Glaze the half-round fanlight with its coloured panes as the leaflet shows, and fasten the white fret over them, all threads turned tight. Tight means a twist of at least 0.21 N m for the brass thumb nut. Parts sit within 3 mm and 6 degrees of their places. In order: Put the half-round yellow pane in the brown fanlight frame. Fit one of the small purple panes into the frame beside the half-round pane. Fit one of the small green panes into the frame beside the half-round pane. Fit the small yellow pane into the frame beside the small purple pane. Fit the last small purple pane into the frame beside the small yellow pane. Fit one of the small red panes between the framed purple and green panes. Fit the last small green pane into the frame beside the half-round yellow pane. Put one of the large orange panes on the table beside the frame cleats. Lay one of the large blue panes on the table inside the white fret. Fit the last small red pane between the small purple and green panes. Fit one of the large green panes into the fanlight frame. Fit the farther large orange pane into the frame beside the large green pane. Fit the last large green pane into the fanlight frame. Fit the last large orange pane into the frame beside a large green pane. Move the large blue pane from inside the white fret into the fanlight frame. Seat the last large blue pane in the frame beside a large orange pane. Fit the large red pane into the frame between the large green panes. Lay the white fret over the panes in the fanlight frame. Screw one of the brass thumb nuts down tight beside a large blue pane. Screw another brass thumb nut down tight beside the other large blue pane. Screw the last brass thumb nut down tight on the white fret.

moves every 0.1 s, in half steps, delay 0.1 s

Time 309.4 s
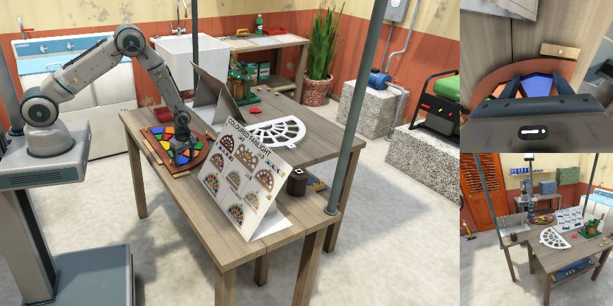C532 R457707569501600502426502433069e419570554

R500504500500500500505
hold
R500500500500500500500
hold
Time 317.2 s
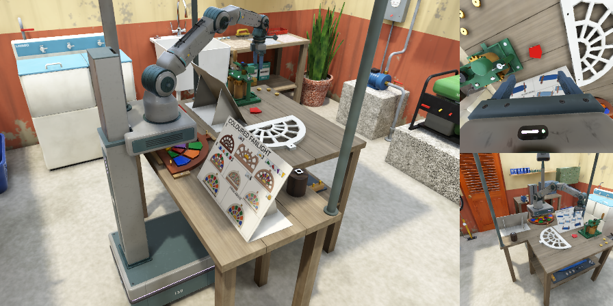C532 R544650720500600500523500403088e490572653

R503624503
R503624503
R503622503
R502616501500498500500
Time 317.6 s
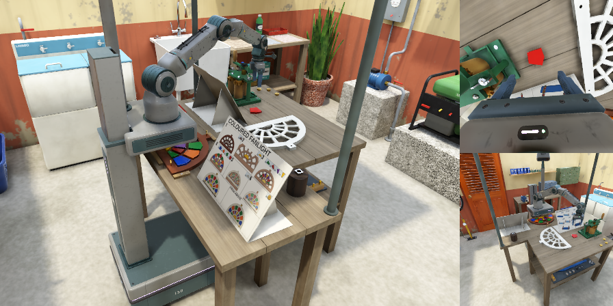C532 R544672720500600500523500403088e493579656

R501608502
R501596502
R501584502
R501566502
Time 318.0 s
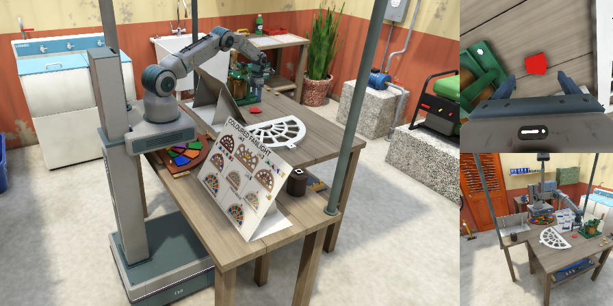C532 R545695720500600500524500403088e496594660

R501552502
R500530500
hold
hold
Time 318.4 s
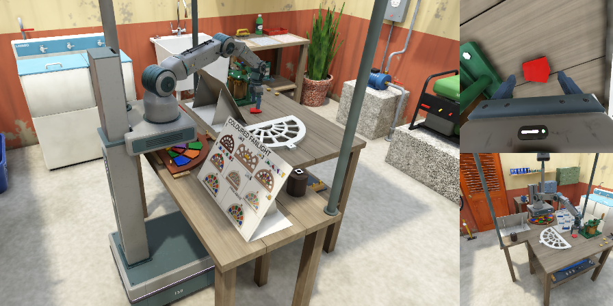C532 R545703721500600500524500403088e497599661

hold
R499514498
R499528498500502500500
R497536497
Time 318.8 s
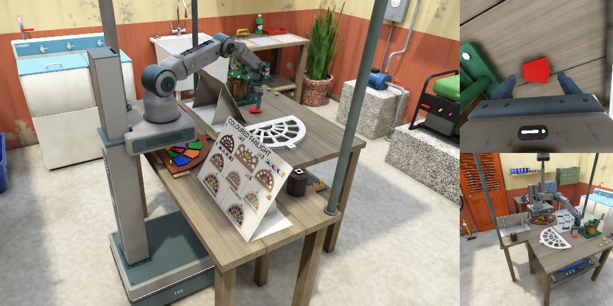C532 R545705720500600500523500403088e497601661

R498534499
R499528498
R502520499
hold
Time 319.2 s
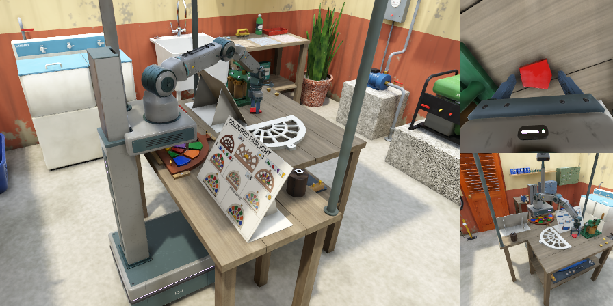C532 R544711720500600500523500403088e497605662

R500502500
hold
R500500500500500500466
hold
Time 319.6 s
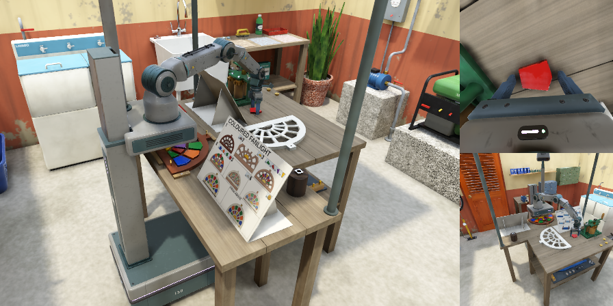C532 R544711720500600500523500403078e497605662

hold
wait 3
R499480498
R501458496500498500500
R503432482500490500500
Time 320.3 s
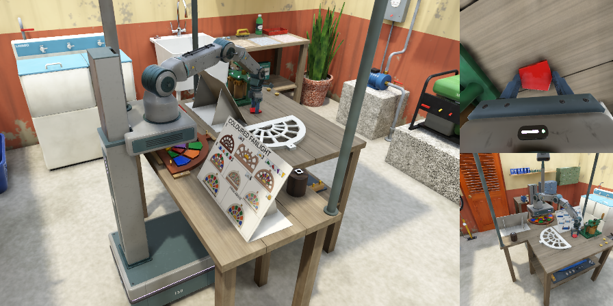C532 R544709720500600500523500403066e497602662

R506426465500480500500
R511432440500470500500
R513446421500464500500
R515466407498458501500e526434434
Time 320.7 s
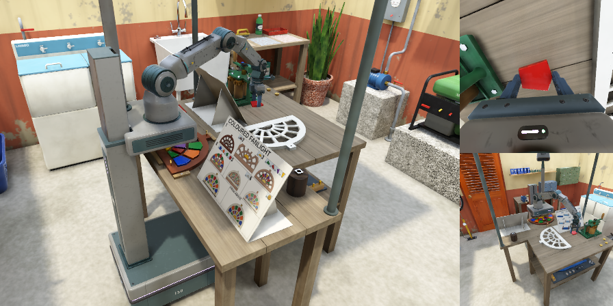C532 R546696711500600500538500408066e499586653

R517480405499456502500
R518492402499456502500
R519494404500456500500
R516494403500456500500
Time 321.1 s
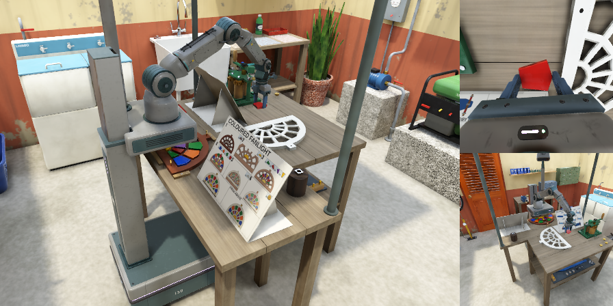C532 R549692695500600500561500421066e503578643

R516494403498458501500
R517496407498464501500
R516496416500468500500
R514496424500476500500
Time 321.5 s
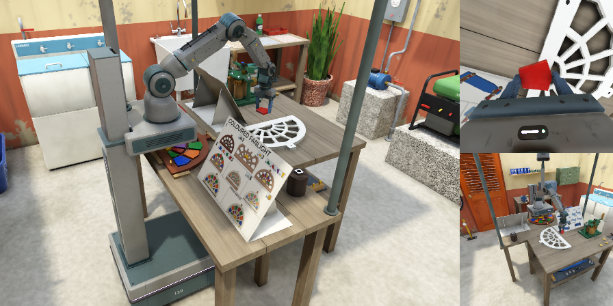C532 R553691673500600500583500444066e508571626

R512496436498484501500
R505498463498492501500
R502500487500496500500
hold
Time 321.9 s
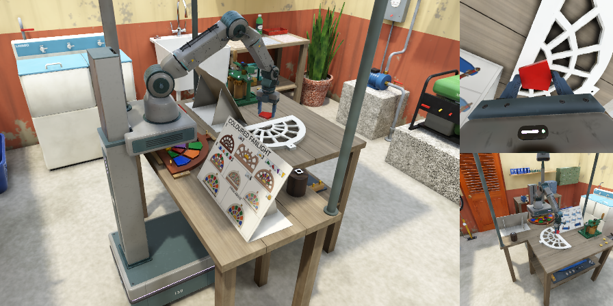C532 R554691663500600500589500454066e509569621

hold
hold
B494500498
B485500493
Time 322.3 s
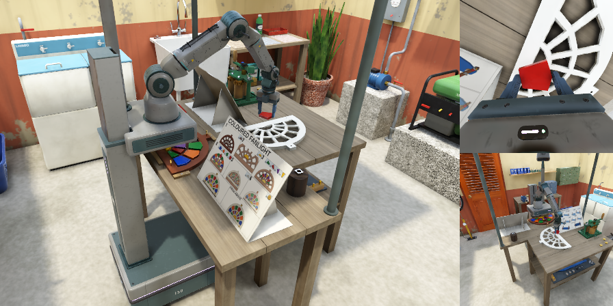C532 R554691663500600500589500454066e508569620

B473500487
B462501481
B452501476
R499496496 B443502473
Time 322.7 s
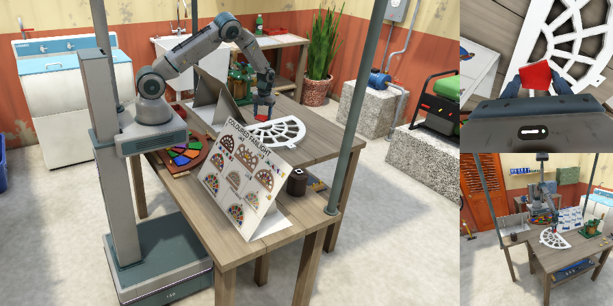C532 R547691652500600500587500451066e501569614

B437502472
B432502470
B429502469
B428502468
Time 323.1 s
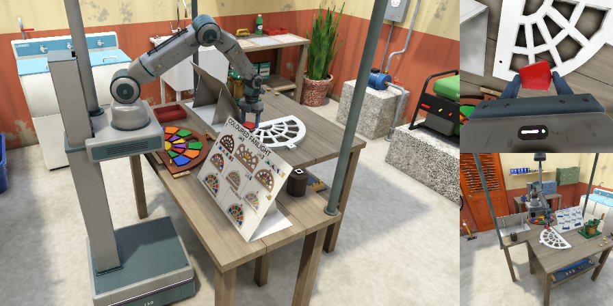C532 R526691626500600500582500443066e475569590

B429502468
R500500500 B432502470
B437502472
B443502475
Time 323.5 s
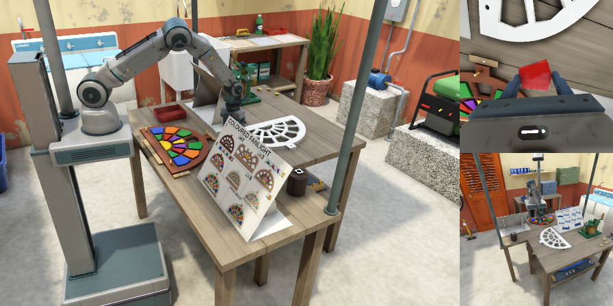C532 R504690604500600500577500436066e451569573

B452501479
R501500502 B461501484
B472501489
B483500493
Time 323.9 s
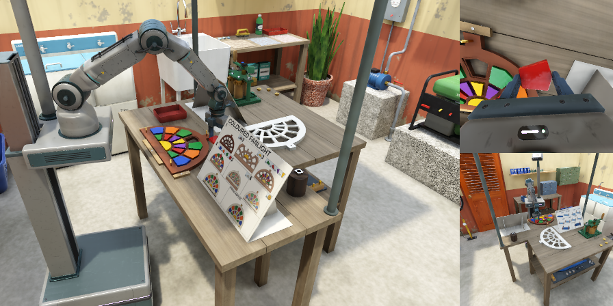C532 R491690592500600500573500432066e438569565

hold
hold
hold
hold
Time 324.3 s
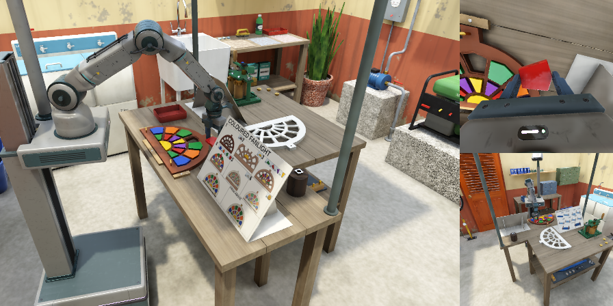C532 R489691591500600500573500432066e434569563

hold
R500500500
hold
hold
hold
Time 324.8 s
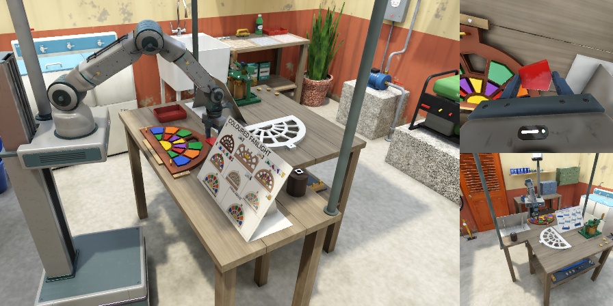C532 R489691591500600500573500432066e434569562

R489500512500492500500
R477500526500482500500
R465502542500468500500
R460502548500456500500
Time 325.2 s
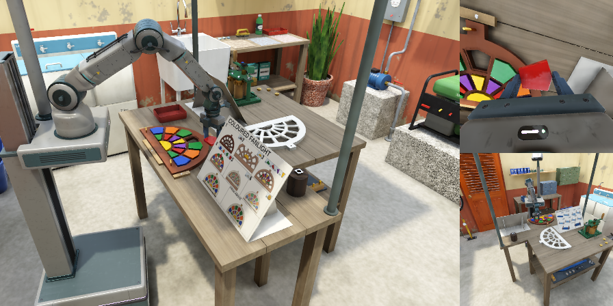C532 R485691595500600500581500441066e433568564

R455504551500444500500
R455504551500438500500
R455504551498436501500
R458504553498436501500
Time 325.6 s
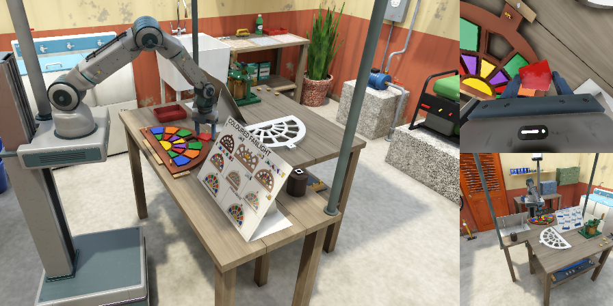C532 R476692605500600500598500479066e432567568

R458506553500436500500
R456508549500436500500
R458512548500440500500
R460516548500446500500
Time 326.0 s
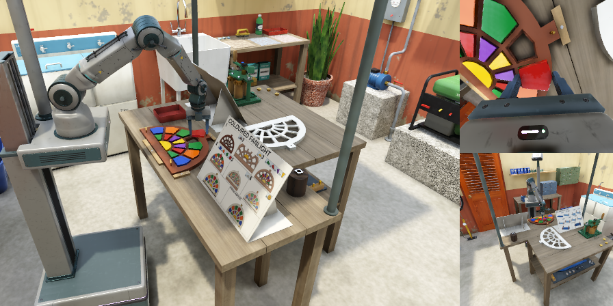C532 R468693615500600500598500518066e431567570

R465524542500456500500
R471528534500466500500
R480532523500478500500
R488532514500488500500
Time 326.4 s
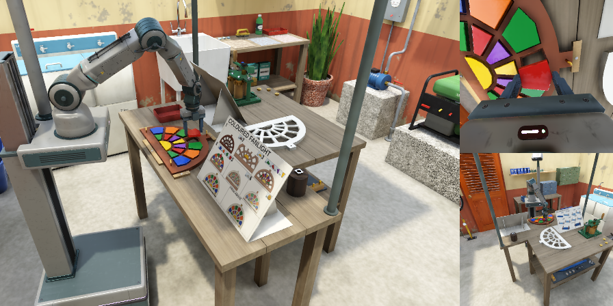C532 R461699623500600500588500547066e433571576

R494522506500494500500
hold
hold
hold
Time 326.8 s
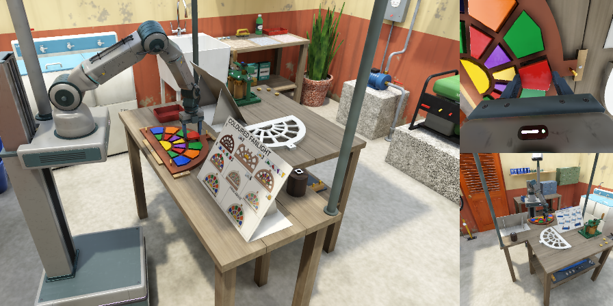C532 R460702624500600500587500550066e433573578

hold
R501504502
R501508502
R499510504
R499510504500498500500
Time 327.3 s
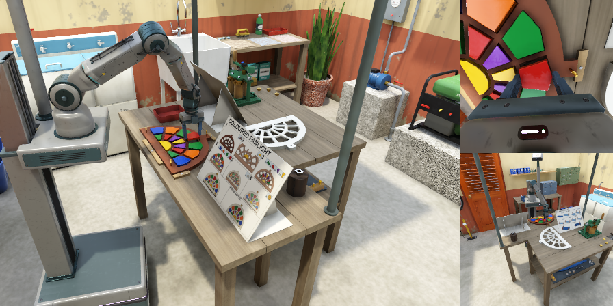C532 R460703624500600500587500549066e434573578

R499510502
R500512500
R500512500
R500512500
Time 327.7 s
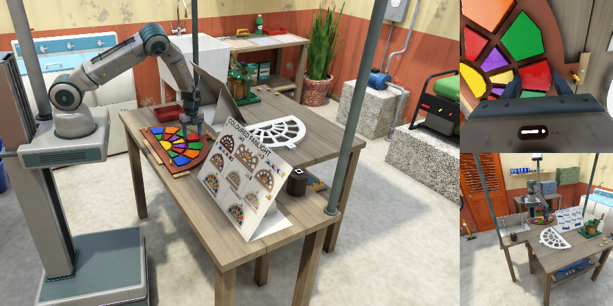C532 R460706625500600500586500550066e435576579

R500508500
R500506500500500500510
R500504500500500500505
hold
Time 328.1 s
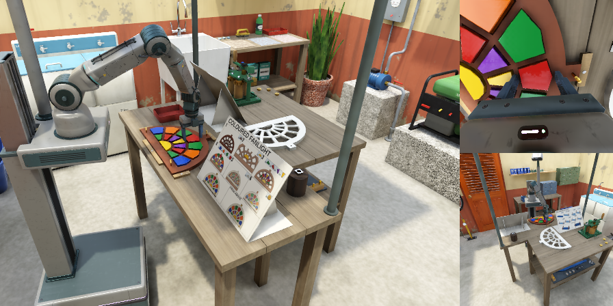C532 R460707625500600500586500550073e435577580

hold
hold
hold
R499480498500502500500
R499460498500506500500
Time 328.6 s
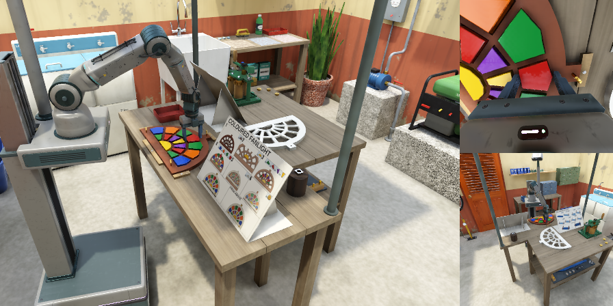C532 R460707625500600500586500550071e435576580

R500452500500522500500
R498462501500542500535
R499468502500558500500
R498470501502566499500
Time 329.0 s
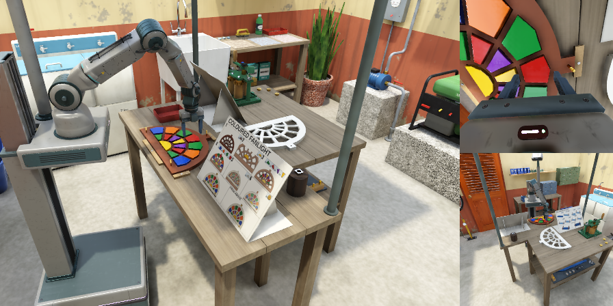C532 R460700625500600500593500537085e432571579

R500472500502564499500
R500474500500558500500
R500474500501548502500
R498476501500538500500
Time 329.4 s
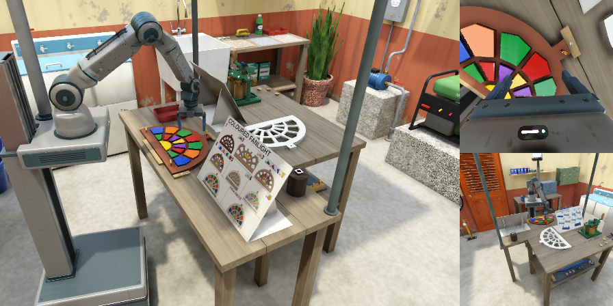C532 R460693625500600500599500489106e426564582

R499484498500522500500
hold
hold
hold
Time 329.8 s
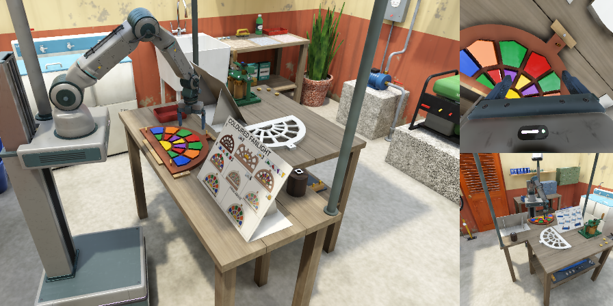C532 R460690625500600500597500475106e425563582

R500500500 B501500500
Re504502493 B507500497
B517500492
B531500484
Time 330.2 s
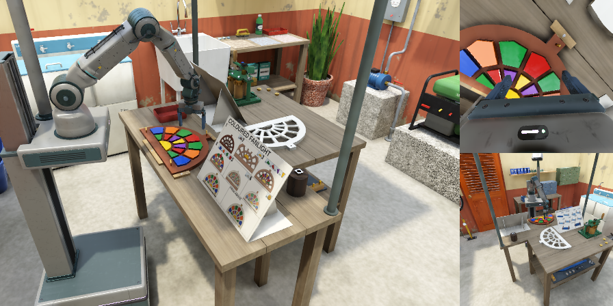C532 R461690625500600500597500475106e426563582

B543499478
R504502499 B554499473
B561498470
B567498468
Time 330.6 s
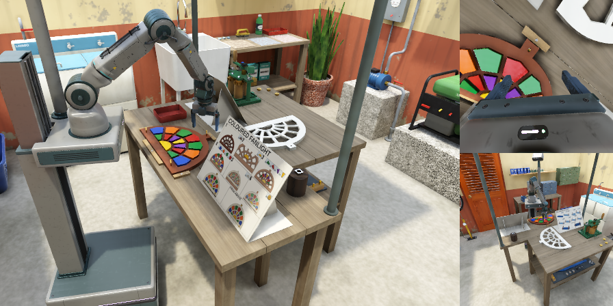C532 R480690621500600500595500470106e443563580

B569498466
B568498468
B564498468
B557498471
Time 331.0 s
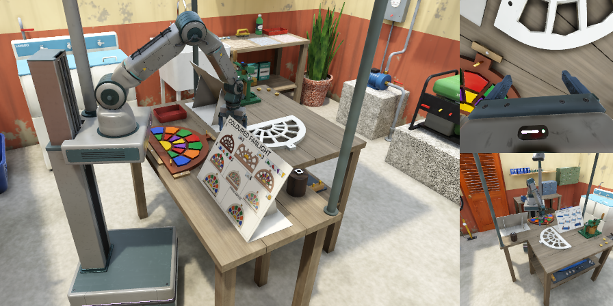C532 R513691613500600500592500461106e472563575

B549499476
B538499482
R497498503 B526500488
B512500494
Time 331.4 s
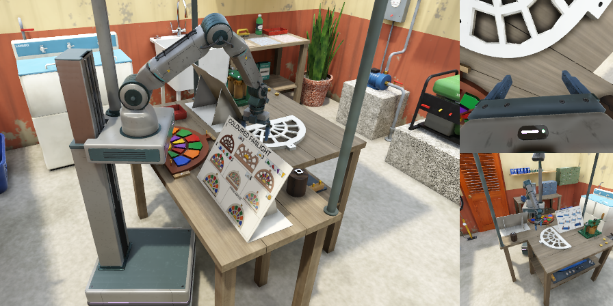C532 R538691604500600500589500455106e494563570

hold
hold
hold
hold
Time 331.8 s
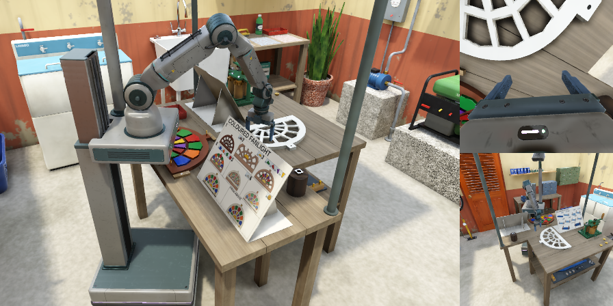C532 R541690603500600500589500454106e497563569

hold
hold
R510500520500504500500 B500500500
R522502544500510500500
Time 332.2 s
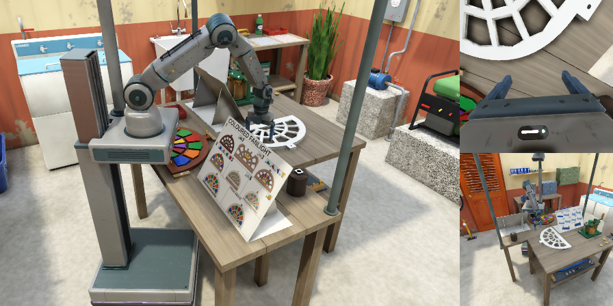C532 R541691603500600500589500454106e497563570

R534504571500520500500
R543504585500530500500
R548504596500538500500
R550504602502542499500
